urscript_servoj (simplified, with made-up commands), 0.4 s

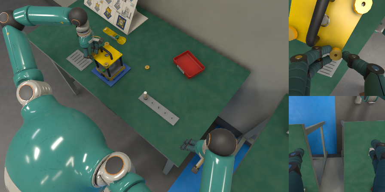R joints 115 127 -55 119 122 -108 -62, 322 -427 203, 1 1 -100, 0 100 1, 126, tips 0 -75 146, 12 74 147, -12 74 147. L joints 144 93 -88 121 -64 95 -99, 418 258 152, 0 0 -100, -93 -37 0, 18, tips 0 18 145, 12 -18 147, -12 -17 146. Torso joints 322. Base. Camera 97 -376 968, 33 31 -89, 65 -76 -2
right: servoj([2.0066, 2.2154, -0.9536, 2.0818, 2.1332, -1.8862, -1.0736])
right: rq_move(0)
right: set_thumb([0.000, -0.075, 0.146])
right: set_index([0.012, 0.074, 0.147])
right: set_middle([-0.012, 0.074, 0.147])
left: servoj([2.5137, 1.6184, -1.5426, 2.1162, -1.1157, 1.6605, -1.7319])
left: rq_move(219)
left: set_thumb([0.000, 0.018, 0.145])
left: set_index([0.012, -0.018, 0.147])
left: set_middle([-0.012, -0.017, 0.146])
set_torso([0.322])
set_base([0.000, 0.000, 0.0000])

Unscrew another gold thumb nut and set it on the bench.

left: servoj([2.5123, 1.6124, -1.5433, 2.1114, -1.1156, 1.6607, -1.3983])
left: rq_move(254)
left: set_thumb([0.000, 0.002, 0.139])
left: set_index([0.012, -0.005, 0.142])
left: set_middle([-0.012, -0.004, 0.142])
set_base([0.000, 0.000, -0.0001])
